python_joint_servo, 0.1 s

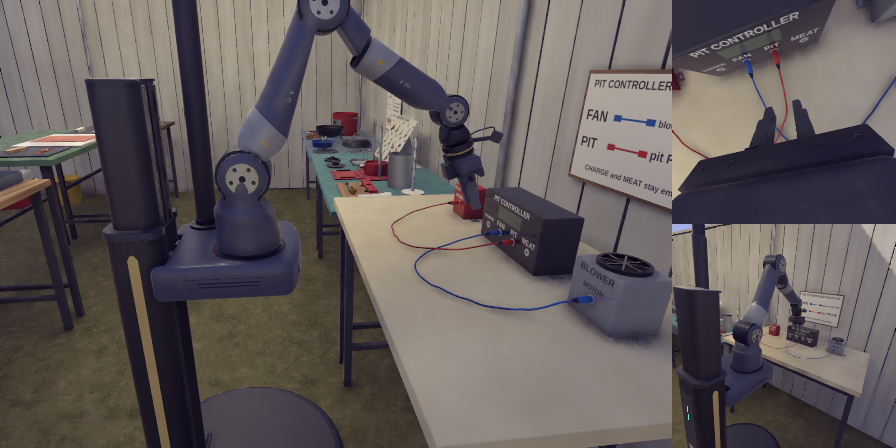R joints 0 32 88 0 39 0, 584 4 153, 36 0 -93, 0 -100 0, 27. Torso joints 519. Base. Camera 156 -885 438, 11 93 -35, 99 -11 1
arm.servo_j([-0.006, 0.563, 1.539, 0.001, 0.674, 0.001])
arm.gripper.move(0.027)
torso.move(0.519)
base.move(0.000, 0.000, 0.000)

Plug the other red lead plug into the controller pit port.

arm.servo_j([-0.005, 0.525, 1.567, 0.001, 0.688, -0.001])
